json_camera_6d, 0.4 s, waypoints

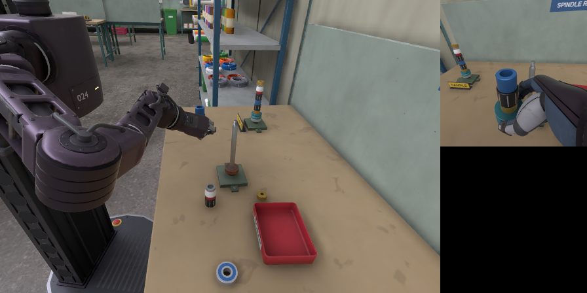R -61 -52 695, 2 25 97, 100 6 -4, 41, tips 13 12 105, 20 66 105, 5 66 105, -9 36 47, -18 35 43. Camera 506, 3 -84 -55
{"arm": {"position": [-0.061, -0.052, 0.695], "rotation": [0.068, -0.965, 0.252, 0.998, 0.061, -0.036], "gripper": 0.041, "thumb": [0.013, 0.012, 0.105], "index": [0.020, 0.066, 0.105], "middle": [0.005, 0.066, 0.105], "ring": [-0.009, 0.036, 0.047], "little": [-0.018, 0.035, 0.043]}}

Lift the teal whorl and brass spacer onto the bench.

{"arm": {"position": [-0.077, -0.002, 0.781], "rotation": [0.014, -0.968, 0.251, 0.999, 0.021, 0.026], "gripper": 0.027, "thumb": [0.015, 0.031, 0.102], "index": [0.019, 0.057, 0.104], "middle": [0.005, 0.056, 0.103], "ring": [-0.009, 0.035, 0.047], "little": [-0.018, 0.035, 0.042]}}
